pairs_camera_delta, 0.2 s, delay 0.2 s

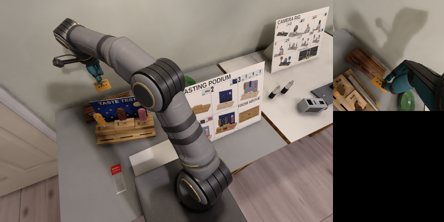R -258 -116 642, 19 79 59, -19 -56 81, 0, tips 13 33 104, 14 44 105, 5 38 54. Base. Head -23 55. Camera 722, 0 -57 -82

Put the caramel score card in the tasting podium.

position x=-20 y=+74 z=-71 rotation rx=+13.0 ry=+4.0 rz=+2.9 thumb thumb_x=+0 thumb_y=+4 thumb_z=-1 index index_x=+1 index_y=-5 index_z=-2 middle middle_x=+0 middle_y=-1 middle_z=+1 | base forward=+0 left=+0 turn_left=+0.0 | head pan=+0.1 tilt=-0.2
